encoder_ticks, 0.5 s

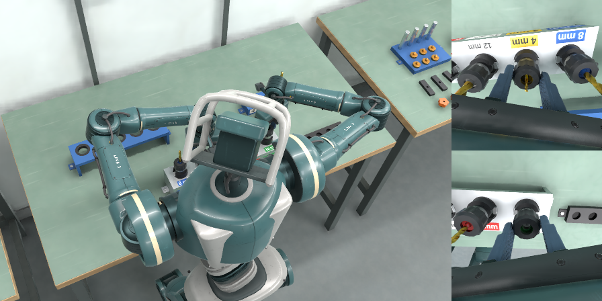R joints 74 79 -82 125 -96 86 31, 346 -326 939, -1 0 -100, 28 -96 0, 41. L joints 96 1 -103 99 -86 77 -102, 344 -79 940, 0 0 -100, 32 95 0, 40. Torso joints 414. Base. Camera -484 335 2307, 49 -29 -82, -44 -89 6
2892,2944,1119,3475,950,3029,2396,41,3138,2057,878,3172,1068,2919,889,40,414,0,0,2048

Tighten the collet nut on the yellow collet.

2919,2947,1091,3479,947,3021,3127,32,3132,2056,886,3170,1062,2928,186,30,413,0,0,2048
